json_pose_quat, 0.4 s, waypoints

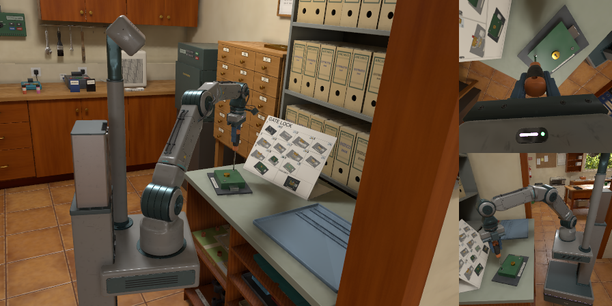R 433 500 204, 0 1 -100, -62 -78 -1, 32. Base. Camera -33 -1118 750, 25 91 -35, 97 -24 7
{"arm": {"position": [0.433, 0.500, 0.204], "rotation": [0.005, -0.945, 0.328, 0.001], "gripper": 0.032}, "base": [0.000, 0.000, 0.000]}

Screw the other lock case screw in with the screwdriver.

{"arm": {"position": [0.434, 0.502, 0.200], "rotation": [0.001, -0.679, 0.734, 0.000], "gripper": 0.022}}
